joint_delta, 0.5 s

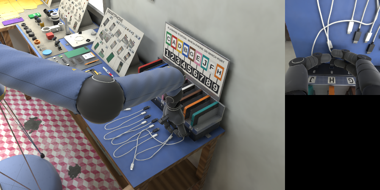R joints 97 67 -120 92 -57 -1 25, 747 -614 25, 15 2 -99, 1 100 3, 3, tips 0 -15 158, 15 6 159, -15 16 160. Torso joints 708. Base. Camera 107 -1206 1001, 45 60 -66, 81 -59 1

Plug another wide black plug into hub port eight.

R495507505505522487495497t500508496i500497498m500492496 B500500500
